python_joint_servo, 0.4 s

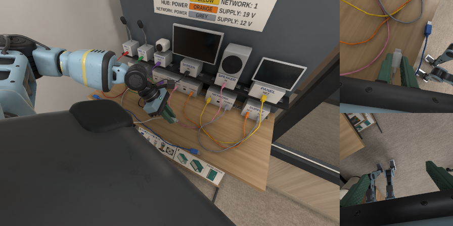R joints 153 56 -102 113 114 -98 56, 433 -276 307, 0 0 -100, 0 -100 0, 110. L joints 111 83 -102 126 94 -43 -27, 422 287 73, 26 -51 -82, -89 -45 0, 17. Torso joints 391. Base. Head 44 50. Camera 175 54 510, 46 45 -77, 70 -71 0
right.servo_j([2.670, 0.980, -1.783, 1.966, 1.996, -1.718, 0.982])
right.gripper.move(0.110)
left.servo_j([1.945, 1.445, -1.785, 2.190, 1.639, -0.749, -0.477])
left.gripper.move(0.017)
torso.move(0.391)
base.move(0.000, 0.000, 0.000)
head.move(0.774, 0.873)

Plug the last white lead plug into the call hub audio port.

left.servo_j([1.967, 1.569, -1.731, 2.230, 1.511, -0.767, -0.168])
left.gripper.move(0.000)
head.move(0.772, 0.873)
